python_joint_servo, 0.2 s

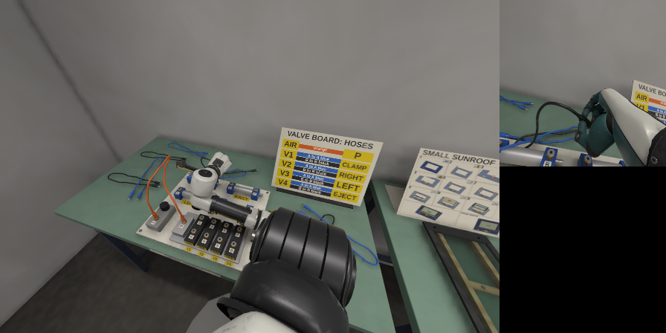R joints -1 34 107 -35 -89 99, 405 -544 168, 38 -48 -79, -9 -87 49, 1, tips 18 36 105, 18 58 108, 7 45 62, -10 43 56, -22 42 51. Torso joints 409. Base. Head -64 40. Camera 31 -82 660, 32 -68 -65, -90 -43 1
arm.servo_j([-0.015, 0.599, 1.867, -0.603, -1.552, 1.732])
arm.gripper.move(0.001)
arm.move_thumb(0.018, 0.036, 0.105)
arm.move_index(0.018, 0.058, 0.108)
arm.move_middle(0.007, 0.045, 0.062)
arm.move_ring(-0.010, 0.043, 0.056)
arm.move_little(-0.022, 0.042, 0.051)
torso.move(0.409)
base.move(0.000, 0.000, 0.000)
head.move(-1.125, 0.706)

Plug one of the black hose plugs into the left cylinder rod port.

arm.servo_j([-0.031, 0.498, 1.924, -0.685, -1.527, 1.922])
arm.gripper.move(0.000)
arm.move_thumb(0.021, 0.054, 0.095)
arm.move_index(0.023, 0.039, 0.095)
arm.move_ring(-0.011, 0.043, 0.055)
arm.move_little(-0.021, 0.042, 0.051)
